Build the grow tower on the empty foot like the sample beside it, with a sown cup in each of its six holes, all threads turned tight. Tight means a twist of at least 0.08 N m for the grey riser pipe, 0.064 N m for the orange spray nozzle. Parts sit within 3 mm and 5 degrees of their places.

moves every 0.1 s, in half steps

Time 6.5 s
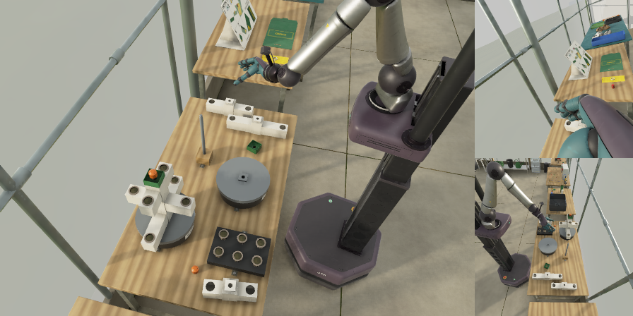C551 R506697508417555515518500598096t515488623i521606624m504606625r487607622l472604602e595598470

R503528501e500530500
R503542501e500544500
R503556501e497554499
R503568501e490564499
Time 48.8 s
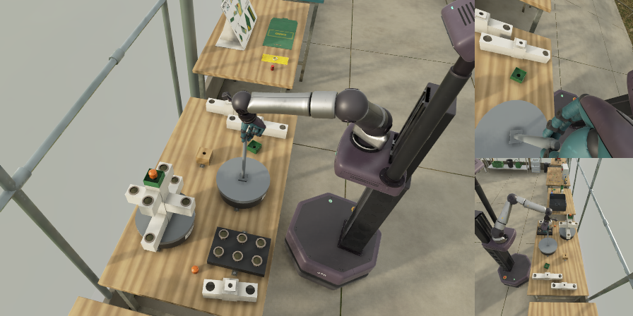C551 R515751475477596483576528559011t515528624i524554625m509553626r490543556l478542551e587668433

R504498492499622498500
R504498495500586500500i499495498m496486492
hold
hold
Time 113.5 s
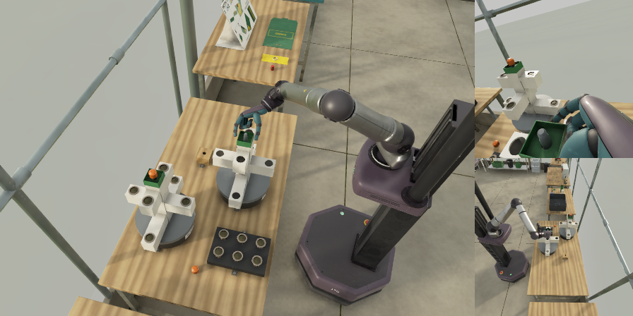C551 R513749477482564426403500524050t516503624i515590626m506544566r490542558l478541553e581675441

Rm500500506r500499503l501499505
R504494502i500501500m500499505r500501504l501499504
R505478511m500499505r500501504
R510456522502500499500l500500502
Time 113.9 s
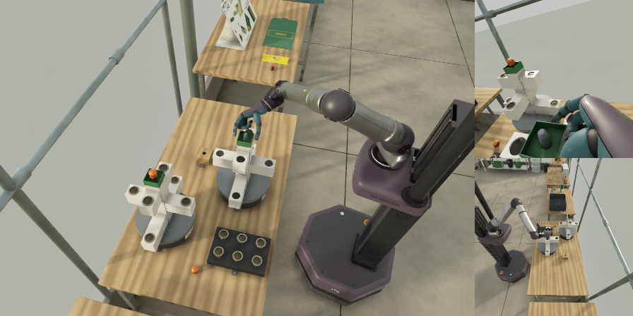C551 R514748477482564426403500524050t515503624i515591626m506543573r490542563l479539558e581675441

R524430529r500500502l500500501e521470503
R544416523t500499500
R571430491r500499501
R591458453497498499500
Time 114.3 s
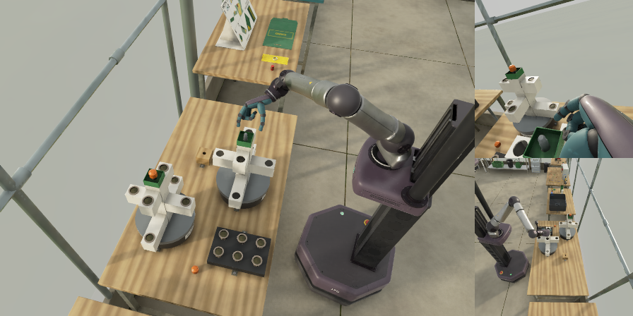C551 R519738481482565426403500524050t515502624i515591626m506543574r490541565l478539559e586669441

R597498418497496499500r500499501e560452446
R591532398496496501500e553468438
R580560389e542484436
R569576387498500501500e531494438
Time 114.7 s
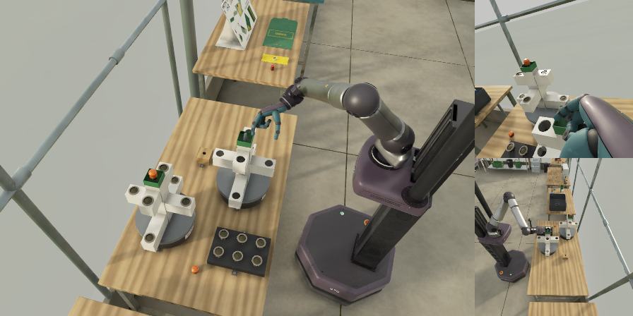C551 R532740467483564425403500523050t515502624i515591626m506543574r490540566l479539559e594663432

R557588387498504501500e521506438
R546596390500506500500e509518438
R538604391499508498500e501532437
R530610393501510497500e493544432
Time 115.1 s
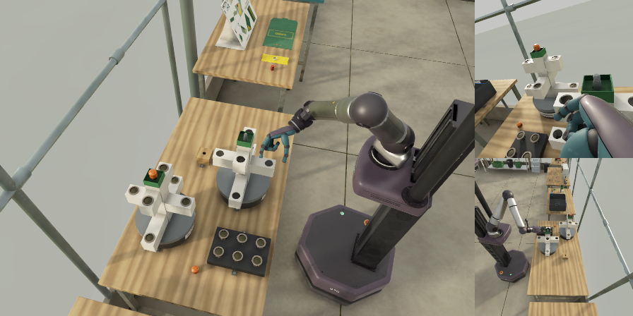C551 R540754449481563425403500525050t515502624i515591626m506543574r490540566l479539559e597665422

R523614398502512499500e489554430
R517616400502514499500e486566425
R511618401502516499500e488576424
R506620405502518499500e490584417
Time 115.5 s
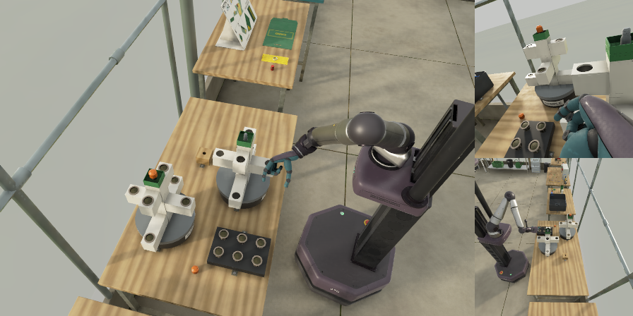C551 R542772433476564427405500531050t515502624i515591626m506543574r490540566l479539559e595674411

R500622406502520499500e498590417
R493624411503524501500e503594418
R487626412503526501500e512594417
R484626415503528501500e518596423
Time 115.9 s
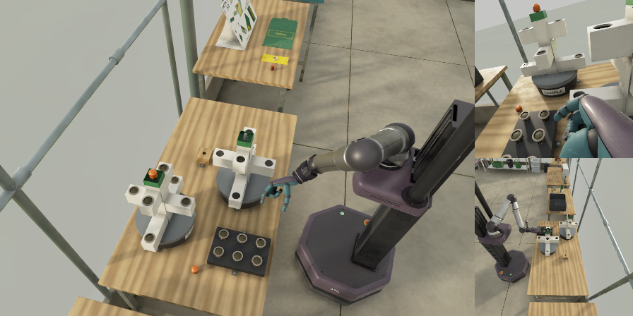C551 R540791419468565431409500542050t515502624i515591626m506543574r490540566l479539559e595688399

R481626417502532499500e525596426
R481624421502534499500e529592432
R484608433500534500500e532580440
R487586448500532500500e529566454
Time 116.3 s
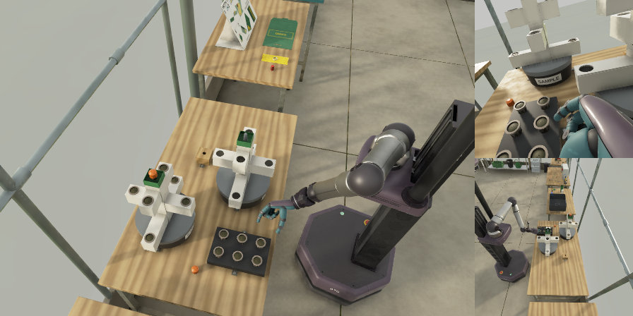C551 R537810407458565437417500556050t515502624i515591626m506543574r490540566l479539559e598702388

R493554468500524500500e522542471
Re515520483
hold
hold
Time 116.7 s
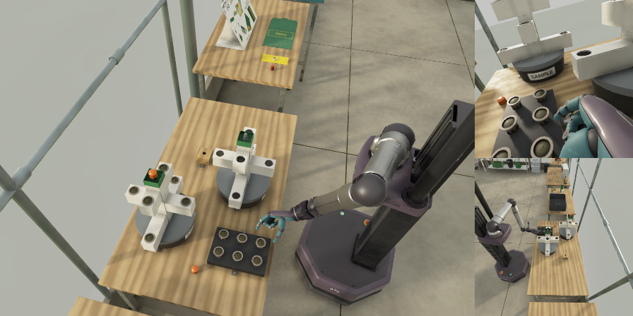C551 R535817403451565442423500564050t515502624i515591626m506543574r490540566l479539559e601707384

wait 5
R501498502
hold
hold
R496512498t500512500i500489500
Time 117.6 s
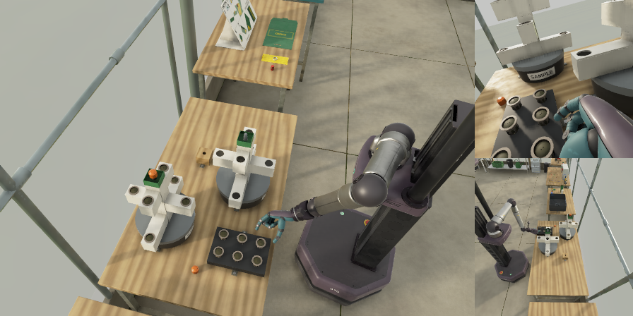C551 R535817403451565442424500564050t515502624i515591626m506543574r490540566l479539559e601707384

R490526492
R486544486500498500500t500511500i500489500
R482554481t500503500i500497500e494552492
R482550481t500502500i500497500
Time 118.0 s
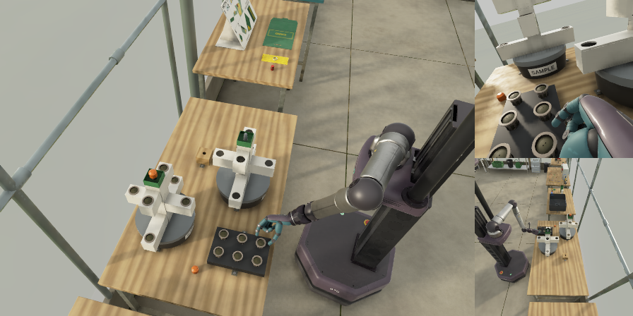C551 R533824401452565442423500564032t515514624i515579626m506543574r490540566l479539559e600712384

R486542483i500496500
R493528490t501506499i501491499m500500497r500500498l500500498
Rt501501500i500501500m499500500r500500501l500500501
Ri499503500m500500501r500500501
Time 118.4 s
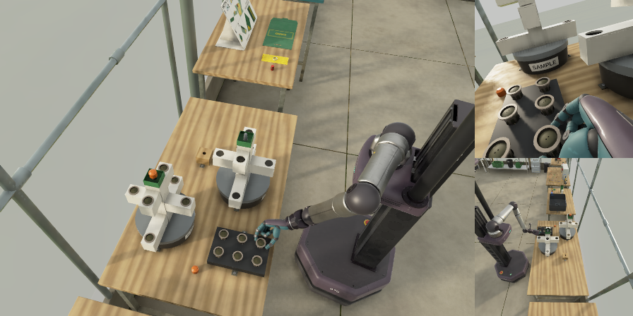C551 R531828399452565442423500564027t515517624i516575625m506543573r490540566l478539559e599717383

R500500500t500498500
Ri500501500
hold
Rt499505500i500495500
Rt500505500
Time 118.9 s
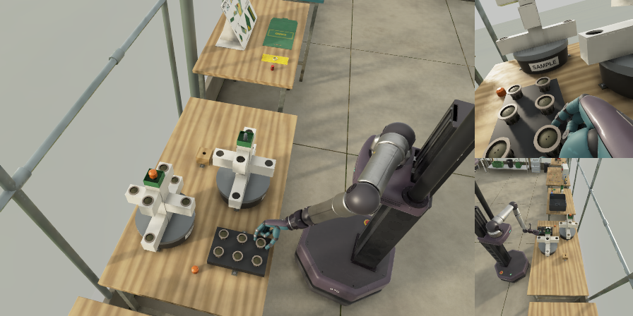C551 R531829399452565442423500564026t515518624i515575625m506543574r490540566l478539560e599717383

R500500500t500505500i500495500
Rt500504500i500495500
Ri500495500
Rt500503500i500495500
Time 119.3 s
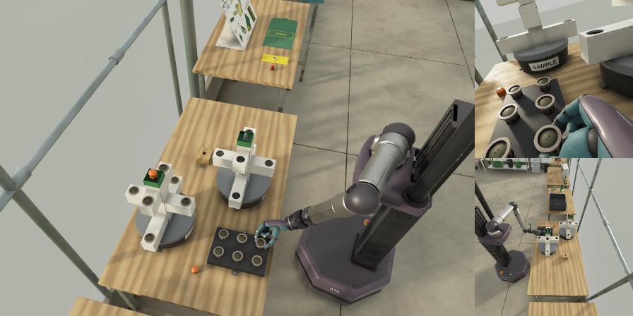C551 R531829399452565442423500564019t515523624i515569626m506543574r490540566l478539560e599718383

Rt500504500i500494500
Ri500499500
Ri500495499m500500499r500500499l501500499
Rt500505499i501493498m500500497r500500497l501500497
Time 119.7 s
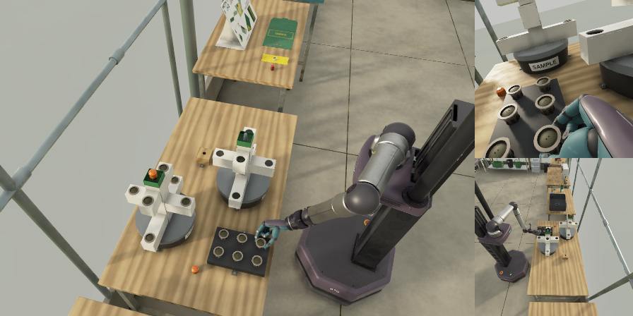C551 R531829399452565442423500564017t515524624i515568626m506543574r490540566l479539559e599718383

hold
R503494501t500507498i501491498m500500497r500500497l500500497
R503476501m500500497r500500497
R503454501500502500500m500500497r500500497l500500498
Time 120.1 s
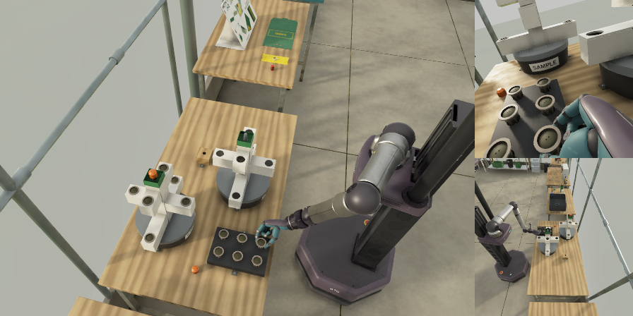C551 R531827399452565442423500564016t515524624i515566625m507544570r490540562l479539556e599717383

R502436506500510500500t501507499m500500497r500500497l500501498e521438496
R502428513500522500500t501505500i501495499m500500497r500501498
R503424529498534501500m500500499
R502420547498544501500
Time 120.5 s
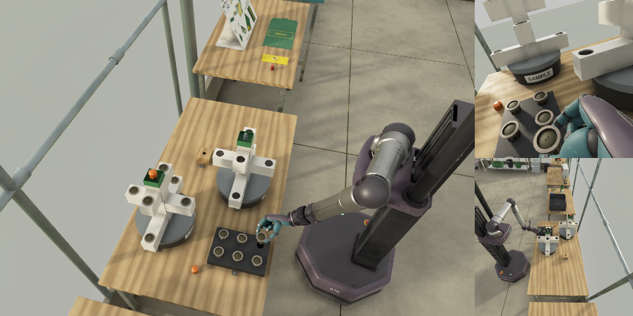C551 R531817401445565448431500572017t515523625i515566625m507544567r490541559l478540554e603707383

R504414567497550502500r500501501
R502410583498552504500e543428500
R497406596499554503500t501506499e539430505
R490406603499554503500t501507499i501493499r499500499e536436507
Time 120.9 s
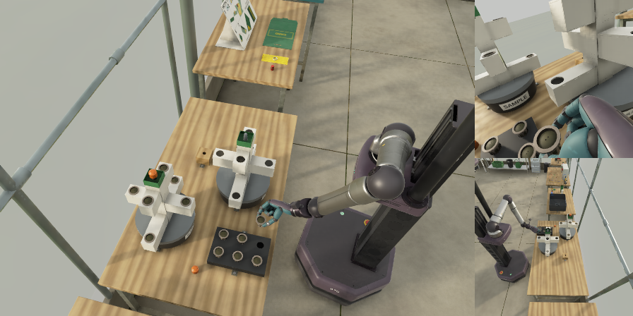C551 R530803414432564464453500588017t515523625i515567626m507544567r490542560l479540554e609695383

R479408605499554503500t501508498i501492498m500501499l500500499e528446510
R468418603499554503500t501509498i501491498m500501498r500500498
R452430594499554503500t501509498i501490498m500501498r500501498l500501498
R439444582498552504500m500500498r500501498
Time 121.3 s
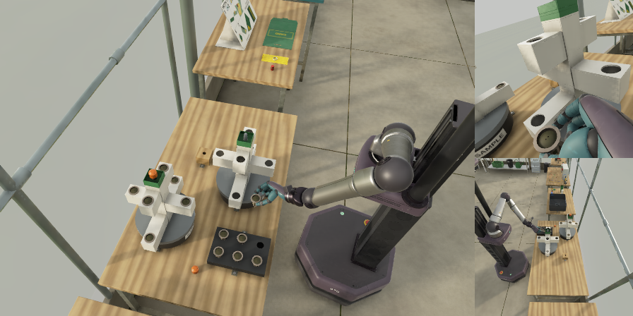C551 R524790431424563485480499598016t515524624i515566626m507545565r490542558l478541552e612688385

R422462564498552504500m500500498r500501498l500501498
R414480551499552503500t501508499i501492498
R413500536500550500500t500505499i500495498m499500500l501500500
R424514527500544500500i500495499m500500502r500499502l501499502
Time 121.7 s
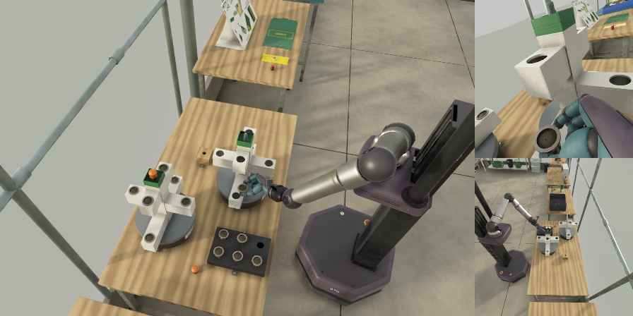C551 R511787439421562505506500600017t515524624i515567626m506545564r490543557l478542551e602686392

R451516516500532500500m500499503
Rr500499503l500499502
hold
R500500500
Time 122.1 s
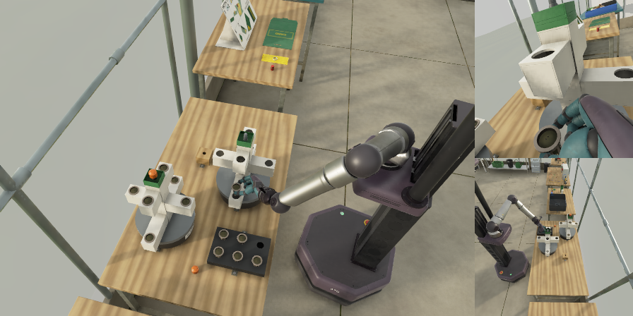C551 R506789440422562514517500599016t515524624i515567626m507543566r490541560l478540554e594689398

Rt500504499m500500502l501500501
hold
R501500502
R503516501
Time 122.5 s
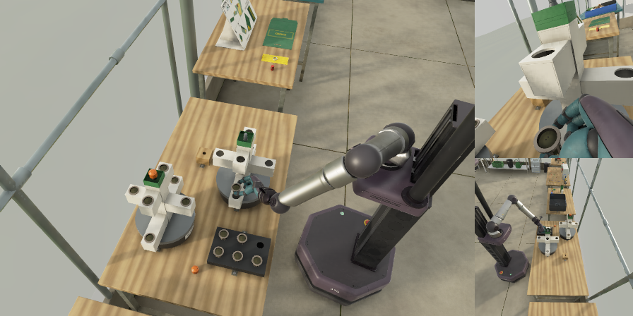C551 R506790440422562514517500599016t515524624i515567626m507543568r490541560l479540554e594689398

R503534501
R503548501e488544486
R503550501e488546486
R503542501e491538489
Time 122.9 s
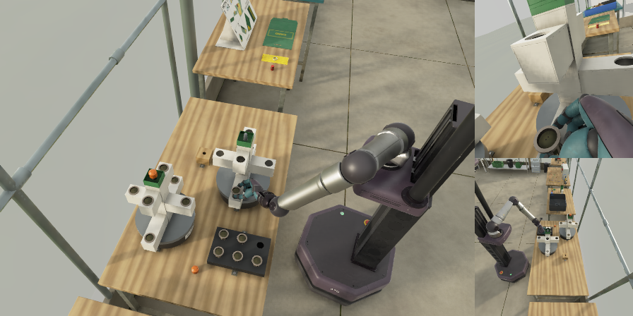C551 R506796440422562514517500599016t515524624i515567626m507543568r490541560l479540555e593695396

R503532501e493530493
R503520501e495520496
Re498512497
R503504501
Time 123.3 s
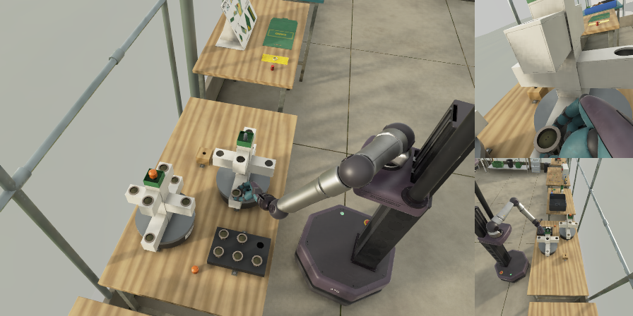C551 R506800440422561514517500599016t515524624i515567626m507543568r490541560l479540555e592698395

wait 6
R504500499
hold
hold
hold
Rt500506499i501493498m500501500
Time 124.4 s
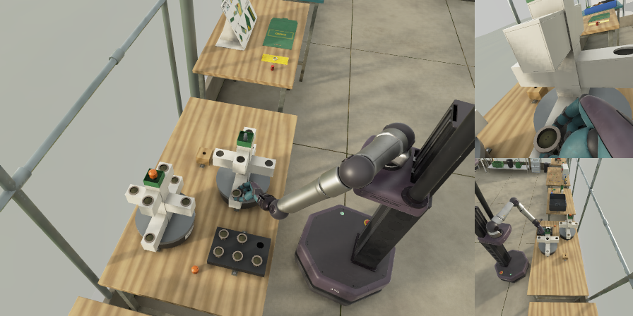C551 R506800440422561514517500599016t515524624i515567626m507543568r490541560l479540555e592699395

Rt500507499i501492498m500501499r500500499l500500499
R501498502t500504499i501496499m500500499
Rt499500500i500501500m500499500r500500501l500500501
Rt500498500i500503500r500500501l500500501
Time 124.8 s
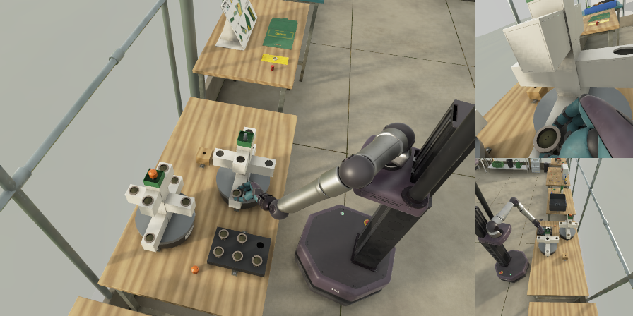C551 R506800440422562514517500599017t515524624i515567626m507544567r490541560l479540554e592699395

Rt500495500i500504500m500500501
Rt500489500i500513500m500500502r500500501l500500501
Rt500483500i500518499m500500504r500499503l501499502
Rt500489500i500516499m500500505l501499503
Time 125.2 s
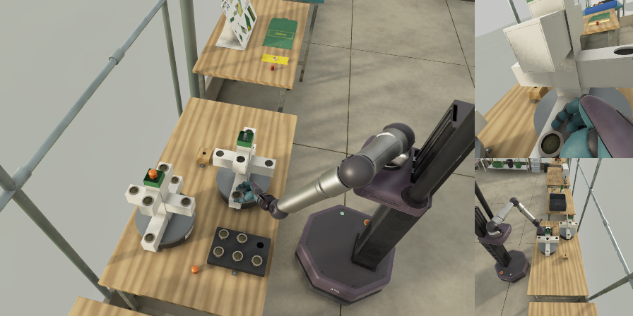C551 R506800440422562514517500599034t515513624i515580626m507543570r490541562l478540556e592699395

Rt500498500i500505499r500499503
Rt500503500i500497500m499500502l500500502
R507486500r500500502l500500502
R518468498m500500501
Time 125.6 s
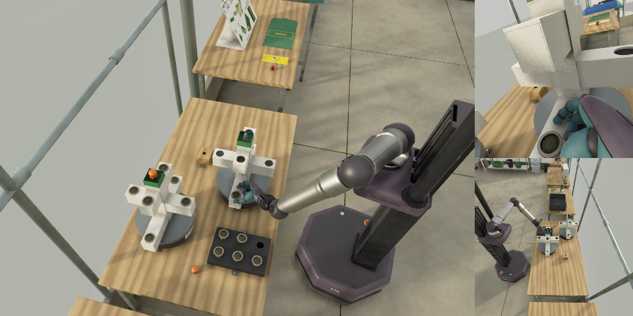C551 R506800440422562514517500599038t515511624i515584625m506543573r490540565l479539559e592698395

R529450490497492499500
R540440478499480498500i500499500
R539448462499464498500
R533466445500448500500e586486438
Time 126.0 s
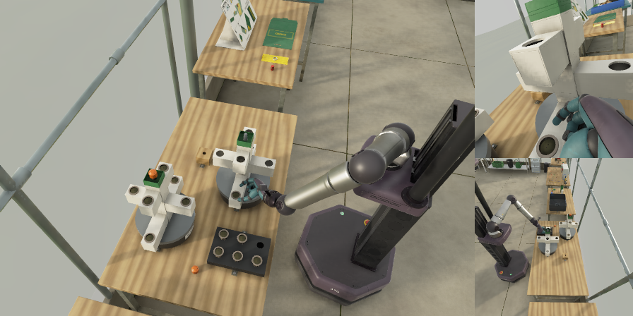C551 R510792437422562507509500600037t515511624i515582625m506543574r490540566l479539559e598690393

R523488434499440498500e591526420
R517506428501440497500e582546421
R518518430502442496500e544528458
R519530425502440496500e502502499
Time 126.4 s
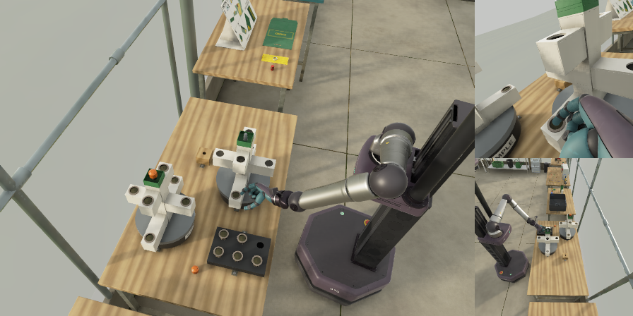C551 R513792426424563483478500597036t515511624i515582625m506543574r490540566l479539559e610694383

R521538416501436497500e467484529
R527548403498430497500e452488537
R534554393496428498500e450500533
R544562386497426499500e452516525
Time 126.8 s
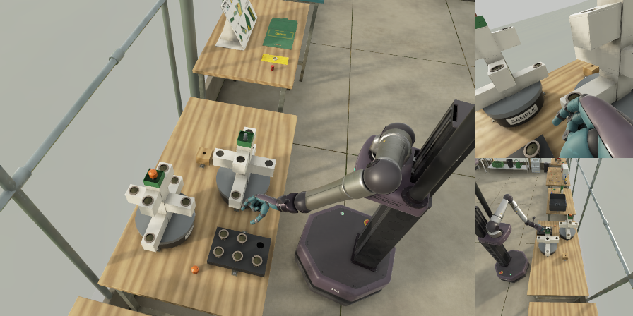C551 R517798412435564459446500584036t515511624i515582625m506543574r490540566l479539559e605692387

R550568387499428498500e458534516
R552574391500430500500e463550506
R551576396500434500500e468562499
R542570415498444501500e472564497
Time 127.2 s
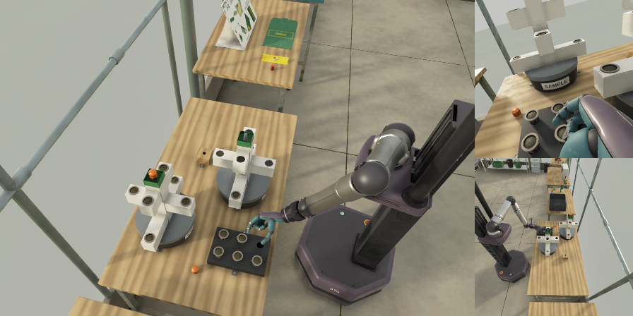C551 R525809394455564438420500559036t515511624i515582625m506543574r490540566l479539559e600699388

R528560438498456501500e476558499
R516540463500472500500e482540502
R508522483e489522502
Re497510499
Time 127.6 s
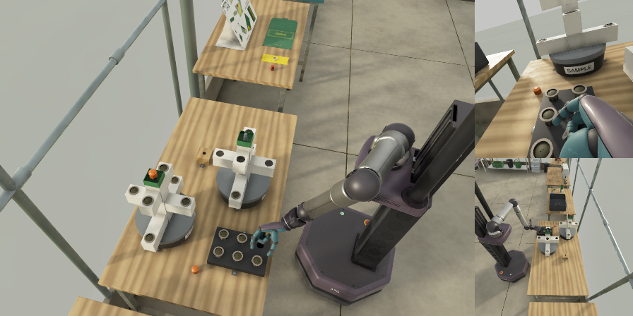C551 R529817385467564431410500543036t515511624i515582625m506543574r490540566l479539559e596706388

hold
hold
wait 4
R501496502
hold
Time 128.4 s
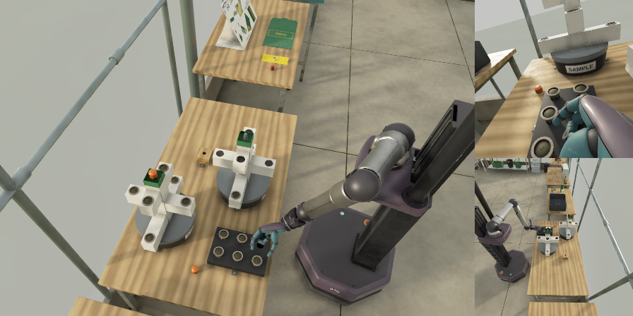C551 R529817385468564431409500542036t515511624i515582625m506543574r490540566l479539559e596706388

hold
R501498502
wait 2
R498512494t500502500i500498500
R494528487t500506500i500493500m500500498r500500499l500500499
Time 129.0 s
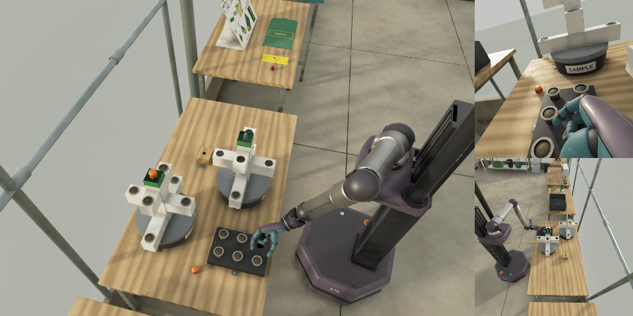C551 R529818385468564431409500542035t515512624i515581625m506543574r490540566l479539559e596706388

R490546478t500501500i500498500m500501500r499500500l501500500
R488554474t500506500i500494500m500500499r500500499l500500499e496556491
R489552476t500501500i500498500m500500501r500500501l500500501e496554493
R491542479t500506500i500494500m500500499r500500499l500500499e498542494
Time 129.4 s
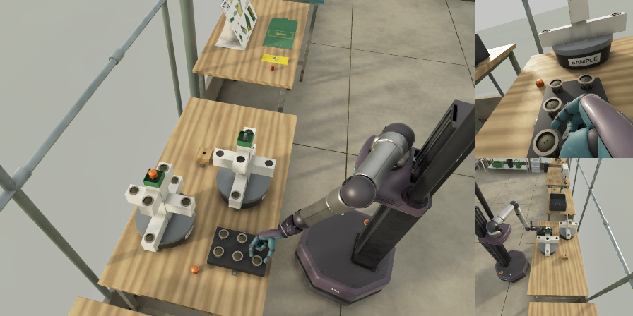C551 R527826381468564430409500542028t515517624i515575625m506543573r490540566l479539559e595713387

R496526486t500499500i500502500m500500501r500500501l500500501e501528494
Re501516497
hold
hold
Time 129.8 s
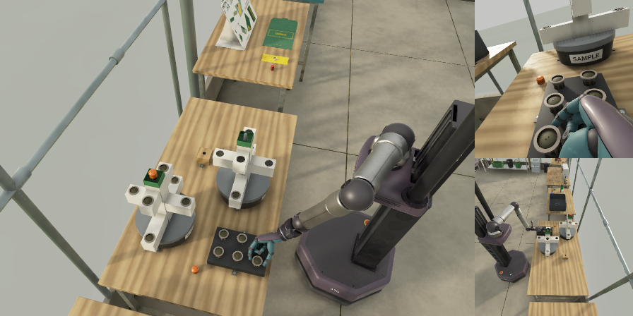C551 R526829380468564431409500542029t515516624i515577625m506543574r490540566l478539560e595717386

hold
R502500499t500505500i500495500
hold
R503500498t500505500i500495500
R502500499t500504500i500496500
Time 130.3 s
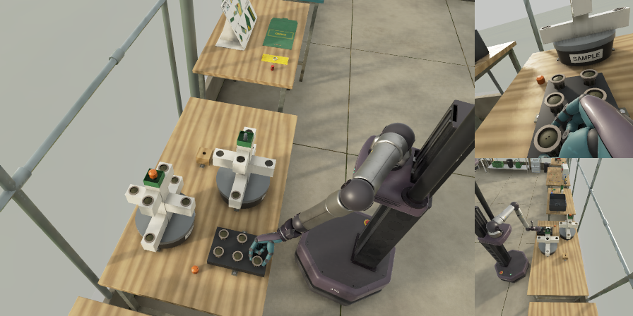C551 R526829379468564431409500542022t515521624i515572625m506543574r490540566l478539560e595717386

Rt500504500i500496500
Rt500504500i500496500
Rt500504500i500496500
Rt500499500i500498500
Rt500503499i500496499r500500499l500500499
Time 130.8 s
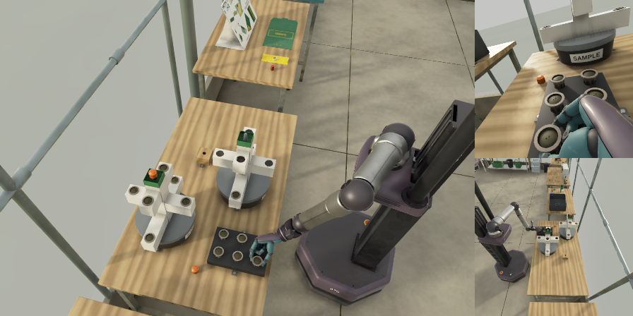C551 R526829379468564431409500542017t515524625i515569626m506543574r490540566l478539560e595717386

Rt500508498i501492498m500500497r500500497l501500497
R503494501t501509498
R503476501t501509498m500500497r500500497l501501497
R504450502m500500497r500500497l501500497e511458498
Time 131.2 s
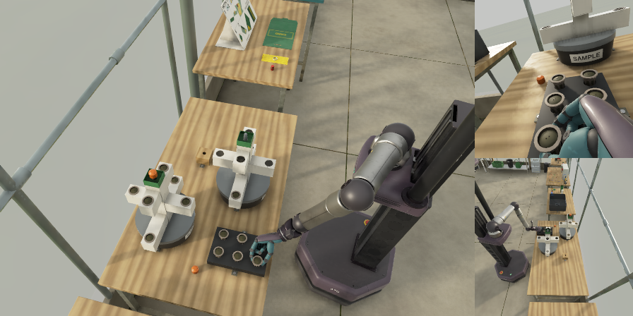C551 R526828379468564431409500542016t515525624i515568625m507544571r490540563l479539557e596716386

R505420511m500500497r500500497l500500498e514430503
R508398523498502501500t500508499i501492499m500500497r500500497l500500498e515406512
R520386544e514394522
R532382565i501492498m500500497r500501497l500501498e514388532
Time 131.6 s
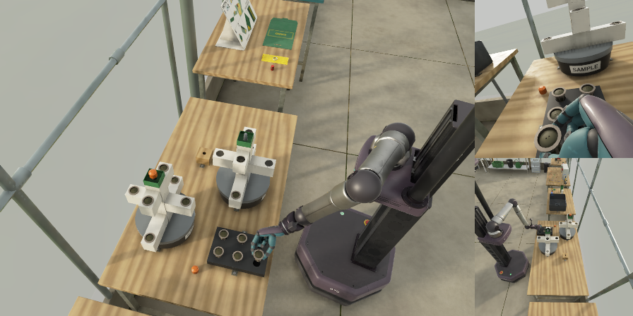C551 R527815382467564431410500543016t515525624i515568626m507544568r490540560l479540554e598704388

R545386585499498498500e509394542
R554394599499496498500m500500497l500501498e505402547
R559404607497494499500r499501498e500414550
R564414614498494501500
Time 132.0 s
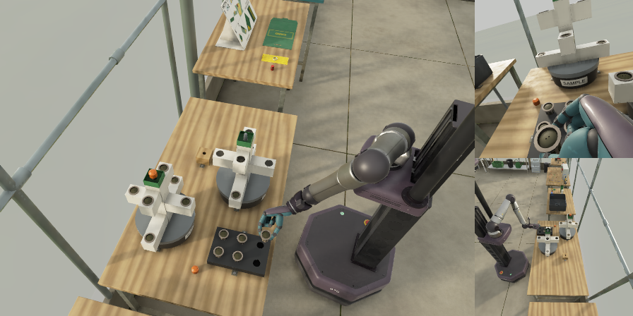C551 R534798396468564430409500542016t515525624i515567625m507544564r490541557l478541552e599688394

R566422617498494501500m500501499r500501499l500501499
R565428623498494501500e480448564
R566434627498494501500e472460567
R565440630e466472571
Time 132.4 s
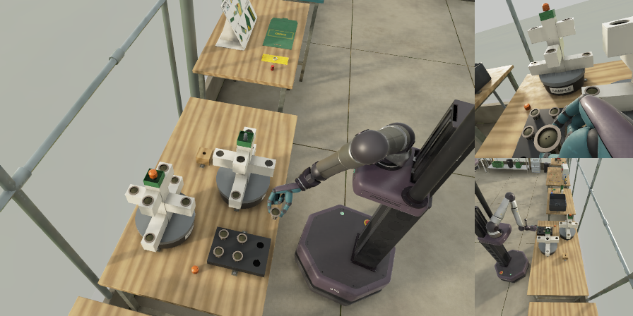C551 R544787414470564429408500539016t515525624i515567625m507545563r490542556l478542551e596679404

R563448634497496499500e456482575
R559452636e451492581
R554458639e443502588
R549462643e441510595
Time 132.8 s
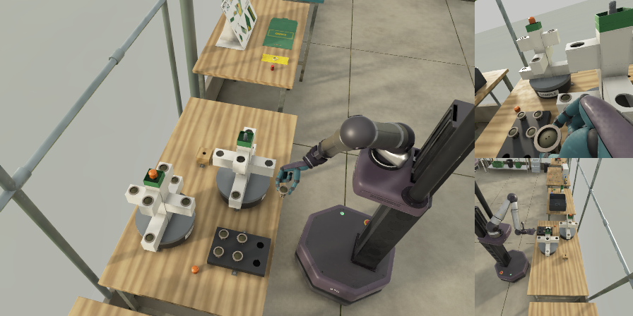C551 R552779435471563428407500538016t515525624i515567625m507545563r490542556l478542551e589677416

R543468647498504501500e438518602
R535474650498506501500e440526608
R526482651498512501500e443532613
R516488653498516501500e450534613
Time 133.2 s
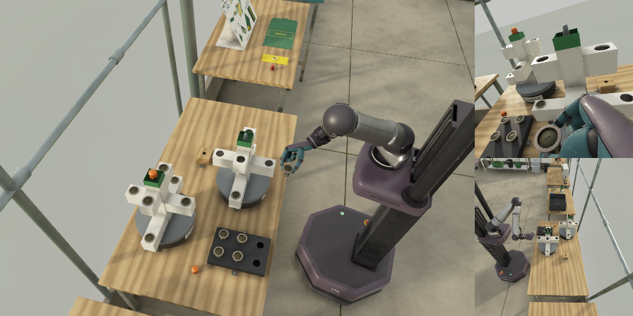C551 R558775458469563429408500540016t515525624i515567625m507545563r490542556l478542551e580680432

R501498653498522501500e457536608
R485506650498526501500e466534600
R466518643498534501500e473532583
R447526634498540501500e480530564
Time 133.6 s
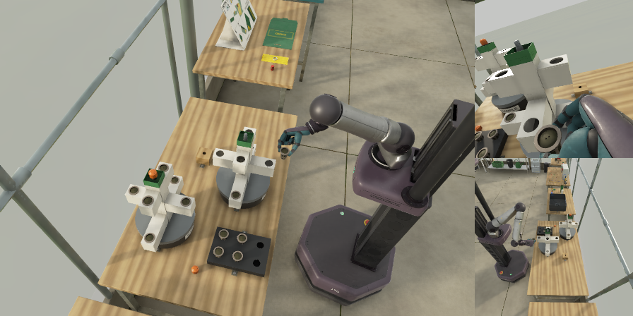C551 R556775481460562432414500551016t515525624i515567625m507545563r490542556l478542551e574685447

R430536619498546501500e485526542
R415540603498550501500e488524518
R407544584500554500500e491520494
R403544567500554500500e492518477
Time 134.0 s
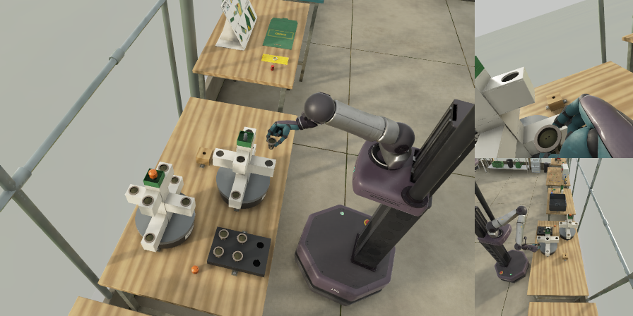C551 R543781499444561444429501571016t515525624i515567625m507545563r490542556l478542551e572689453

R402542551501556502500e494516463
R407540541501556502500e494518456
R419534530499552503500e497514452
R438526522498548501500t502508498r499501500e499512452
